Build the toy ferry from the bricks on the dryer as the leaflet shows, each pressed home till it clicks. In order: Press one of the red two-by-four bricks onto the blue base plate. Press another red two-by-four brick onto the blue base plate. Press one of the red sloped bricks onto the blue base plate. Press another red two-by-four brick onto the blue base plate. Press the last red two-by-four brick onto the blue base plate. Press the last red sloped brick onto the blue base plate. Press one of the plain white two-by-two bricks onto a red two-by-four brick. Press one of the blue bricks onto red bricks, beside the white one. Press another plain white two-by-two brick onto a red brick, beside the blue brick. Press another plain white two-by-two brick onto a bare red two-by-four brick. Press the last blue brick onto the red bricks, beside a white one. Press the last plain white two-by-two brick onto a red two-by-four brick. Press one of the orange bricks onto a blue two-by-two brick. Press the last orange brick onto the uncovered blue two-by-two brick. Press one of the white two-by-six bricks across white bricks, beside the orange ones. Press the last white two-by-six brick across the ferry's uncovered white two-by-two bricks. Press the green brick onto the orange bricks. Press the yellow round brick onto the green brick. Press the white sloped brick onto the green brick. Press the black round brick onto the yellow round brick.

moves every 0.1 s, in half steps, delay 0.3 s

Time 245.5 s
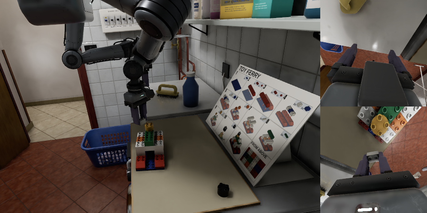C524 R473595430500600501442500418030e502498367 L472588534500600500518500402094e384542514

R513470464500428500500e500456467
R515478461500428500500
R514484459500428500500
R513490455500428500500
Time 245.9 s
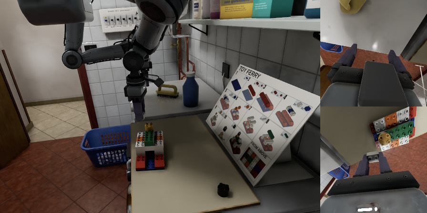C524 R475587424500600501493501400030e504490361 L472588534500600500518500402094e384542514

R517496454500428500500
R517504454500428500500
R515508455500428500500e475476459
R514514457502428500500e466486457
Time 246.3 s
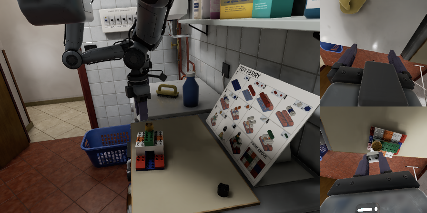C524 R479584414500600500546501411030e501482352 L472588534500600500518500402094e384542514

R516518459502428500500e458500455
R513522462500428498500
R511524470500428498500
R507522480500438500500
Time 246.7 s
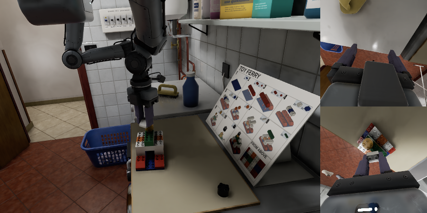C524 R482587403499600501589501454030e492478339 L472588534500600500518500402094e384542514

R505518486500454500500e483514490
R502510493500474500500
hold
hold
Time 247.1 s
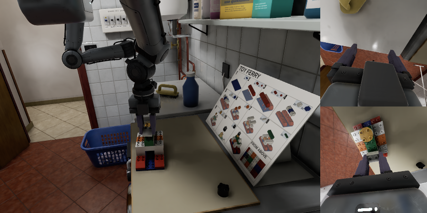C524 R484591399500600500600500494030e489478337 L472588534500600500518500402094e384542514

R500508500
R498514500
R500512502
R500508502
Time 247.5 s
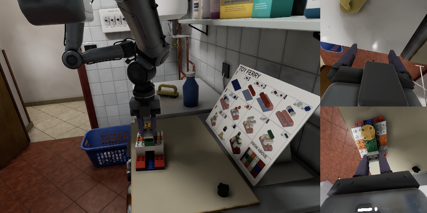C524 R484592398500600500600500502030e487480336 L472588534500600500518500402094e384542514

hold
hold
R500512500
R500522500
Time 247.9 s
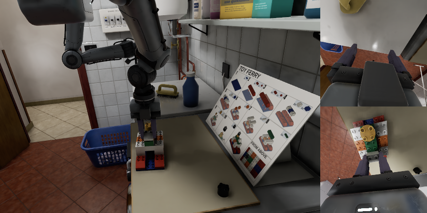C524 R484594398500600500600500502030e488481336 L472588534500600500518500402094e384542514

R500520500
hold
R500510500
R500502500500500502510
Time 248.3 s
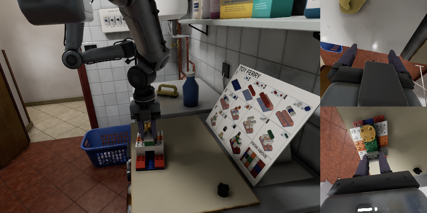C524 R484595398500600500600500502030e488482337 L472588533500600500518500402094e384542514

R500500500500500502509
hold
hold
hold
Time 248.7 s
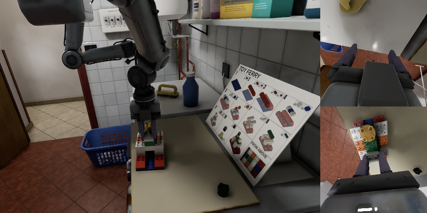C524 R484595398500600500600500502030e488482337 L472589534500600500518500402094e384542514

hold
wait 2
R500474500
R503450497500502500506
R522454482500506500500
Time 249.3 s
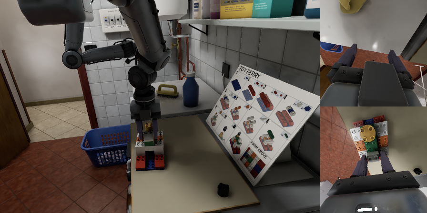C524 R484595398499600500600501502039e488481337 L472588534500600500518500402094e384542514

R543474466500510500500
R560492454500514500500
R572502444500516500500
R578510441500518500500
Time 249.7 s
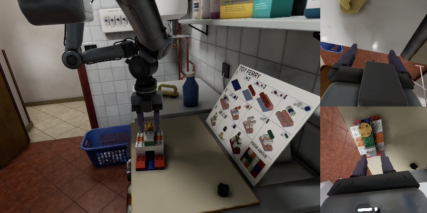C524 R489586394499600500600501497045e484476332 L472588534500600500518500402094e384542514

R576516441500518500500
R576522441500518500500
R574526442500518500500
R572528442500518498500e516504513
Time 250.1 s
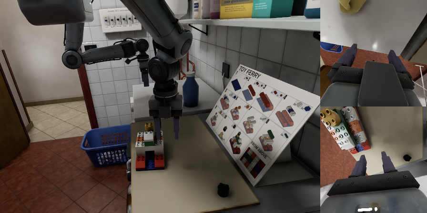C524 R505588382499600500599501484045e480473328 L472588534500600500518500402094e384542514

R572532444500518498500
R572536444500518500500
R567542448500518500500
R560548454500518498500
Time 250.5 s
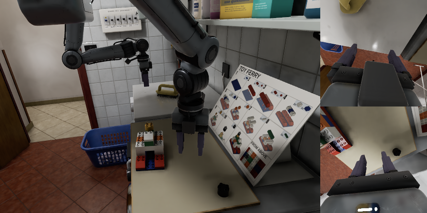C524 R521595369499600501596501471045e482474330 L472588534500600500518500402094e384542514

R550550462500518498500
R536544472500514500500
R522536482500510500500
R512520491498506499500
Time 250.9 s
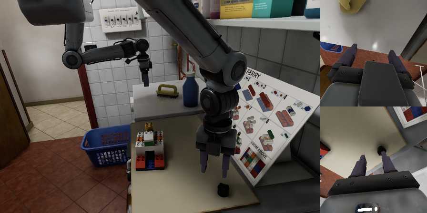C524 R534605358500600501591501458045e488480337 L472588534500600500518500402094e384542514

R503506497
R500500500
hold
hold
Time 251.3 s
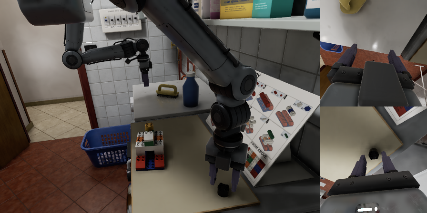C524 R537610356500600500588500453045e490484340 L472588534500600500518500402094e384542514

hold
R500516502
R500530502
R500530502
R500522500
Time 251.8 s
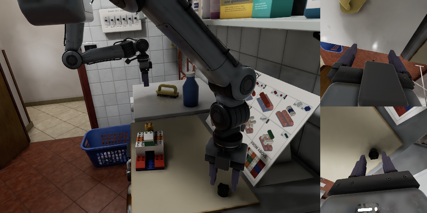C524 R537610356500600500588500453045e490484340 L472588534500600500518500402094e384542514

hold
R500504500
R500500500500500500460
R500500500500500500460
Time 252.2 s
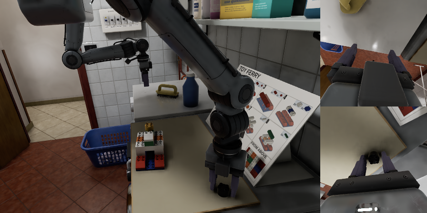C524 R537616356500600500588500453045e492488343 L472588534500600500518500402094e384542514

R500500500500500500460
R500500498500500500460
R500500500500500500469
R500500500
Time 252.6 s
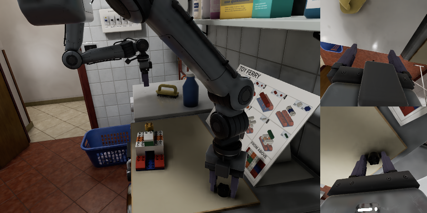C524 R537616356500600500588500453031e492488343 L472588534500600500518500402094e384542514

hold
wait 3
R498478500
R493454506
R482438519500496500500
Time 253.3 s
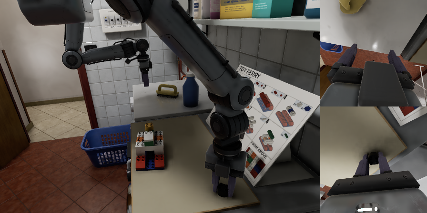C524 R537616356500600500588500453030e492488343 L472588534500600500518500402094e384542514

R468432535500490502500
R451436552500486502500
R440444563500482500500e481464474
R432454571500482500500
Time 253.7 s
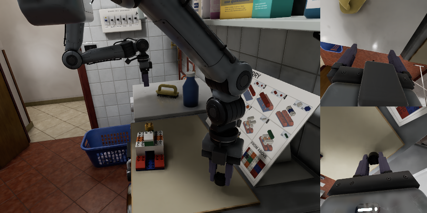C524 R534605359500600500589500455030e489482338 L472588534500600500518500402094e384542514

R431462576500482502500
R429470576500482502500
R429474576500482500500
R427480579502482500500
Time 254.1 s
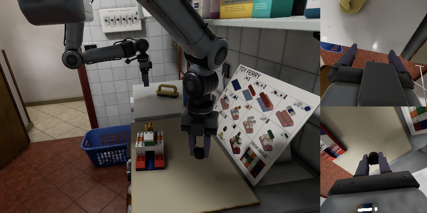C524 R519593375500600500595500469030e484474332 L472588534500600500518500402094e384542514

R425484579502482501500
R425486579500482502500
R427490579500482500500e542514543
R430494574500482500500
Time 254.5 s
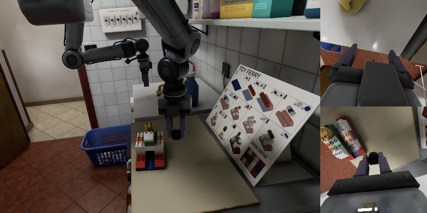C524 R503588393500600501598500482030e487475334 L472588534500600500518500402094e384542514

R438498565500482500500
R449504552500484502500
R463506540500490502500
R481504521500494500500
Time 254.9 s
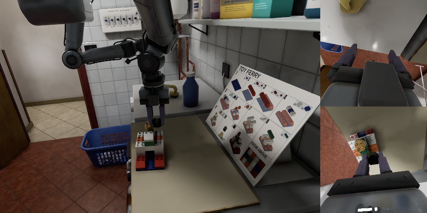C524 R490586407500600500600500494030e494478341 L472588534500600500518500402094e384542514

hold
hold
hold
R500508500
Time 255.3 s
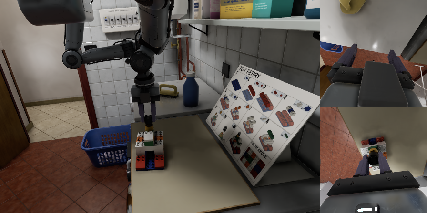C524 R484587415500600501600500502030e499483350 L472588534500600500518500402094e384542514

R500514500
R500512500
R500508500
hold
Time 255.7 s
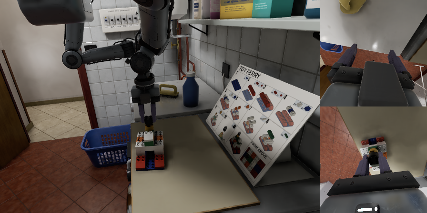C524 R484588414500600500600500502030e499483350 L472588534500600500518500402094e384542514

R500502500
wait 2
R500512500
R500522500
R500520500
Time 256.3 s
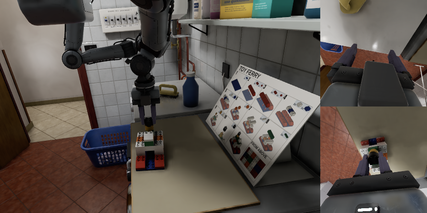C524 R484589414500600501600500502030e499484350 L472588534500600500518500402094e384542514

hold
R500510500
R500502500500500500510
R500500500500500500509
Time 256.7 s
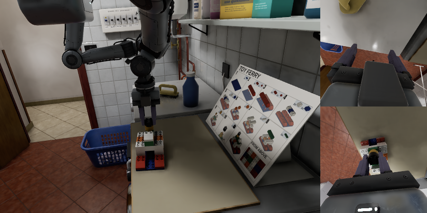C524 R484590414500600501600500502030e499485350 L472589534500600500518500402094e384542514

hold
hold
hold
hold
hold
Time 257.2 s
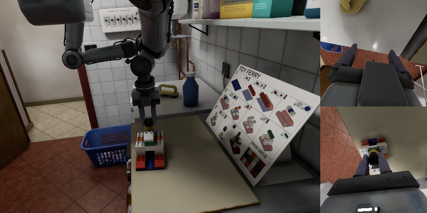C524 R484590414500600501600500502030e499485350 L472588534500600500518500402094e384542514

hold
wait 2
R500474500
R500448500500500500540
R499438502500500500540
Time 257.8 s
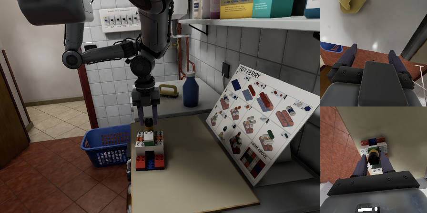C524 R484590414500600501600500502039e499485350 L472588534500600500518500402094e384542514

R491442504498500500540
R478442512498500500540e521472517
R468444519500500500540e526474528
R466460519500500500540
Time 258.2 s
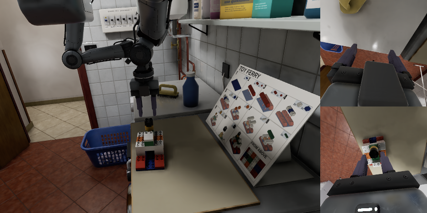C524 R483579415500600501600500502039e499480349 L472588534500600500518500402094e384542514

R468480519500500500527
R481492513
hold
hold
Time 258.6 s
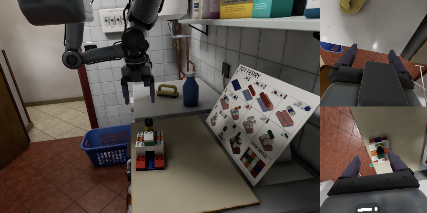C524 R476569419500600501600500502094e505476356 L472588534500600500518500402094e384542514

hold
hold
hold
hold
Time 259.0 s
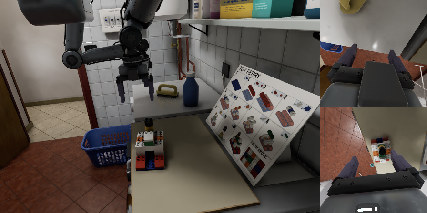C524 R475569419500600500600500502094e505476357 L472588534500600500518500402094e384542514

hold
hold
hold
hold
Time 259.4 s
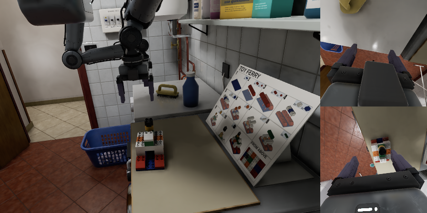C524 R475569419500600500600500502094e505476357 L472588534500600500518500402094e384542514

hold
hold
hold
hold
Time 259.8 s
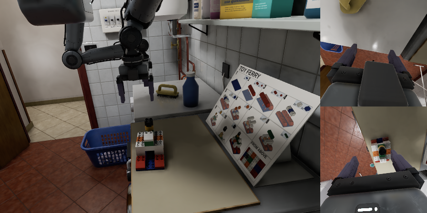C524 R475569419500600500600500502094e505476357 L472588534500600500518500402094e384542514

done
